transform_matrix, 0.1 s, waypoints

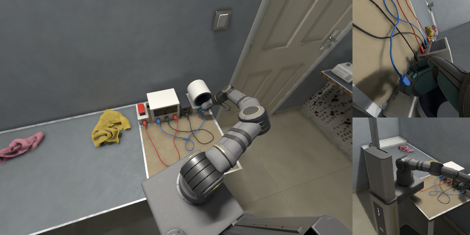R 413 -324 51, 31 -8 -95, 25 97 0, 29, tips 13 19 105, 18 60 105, 3 60 105. Base. Head -30 54. Camera 2 121 777, 51 -29 -81, -50 -86 0
matrix: -0.916 0.251 0.312 0.413 0.237 0.968 -0.084 -0.324 -0.324 -0.003 -0.946 0.051; gripper: 0.029; thumb: 0.013 0.019 0.105; index: 0.018 0.060 0.105; middle: 0.003 0.060 0.105
base: 0.000 0.000 0.000
head: -0.528 0.947

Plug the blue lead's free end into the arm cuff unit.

matrix: -0.917 0.249 0.313 0.399 0.234 0.969 -0.086 -0.321 -0.324 -0.006 -0.946 0.096; gripper: 0.036; thumb: 0.013 0.015 0.105; index: 0.018 0.062 0.105; middle: 0.003 0.063 0.105
head: -0.526 0.947
